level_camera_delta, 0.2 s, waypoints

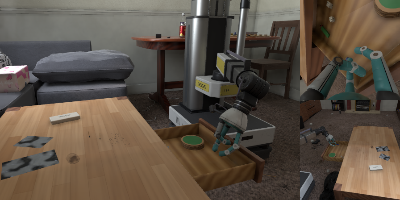R 226 385 661, -52 82 -23, 81 56 18, 31, tips 0 28 102, 19 11 147, -19 11 147. Camera 451, 0 30 95, 100 1 0

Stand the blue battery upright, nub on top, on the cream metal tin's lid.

R496504497483513487499t500500500i500501501m500501501
